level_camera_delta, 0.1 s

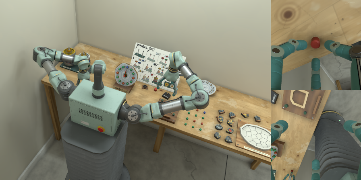R 317 1097 1157, -1 100 0, -50 0 -86, 110, tips 0 -63 147, 54 31 147, -54 31 147. L -264 1361 1393, 0 100 0, 94 0 -35, 37, tips 0 27 146, 23 -13 146, -23 -13 146. Base. Camera 1409, 7 70 71, 100 -10 0

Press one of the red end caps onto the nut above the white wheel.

R500500500500500500501t500499500i501500500m500501500 L499510501500500500501t500500500i500500500m500500500 B500500500
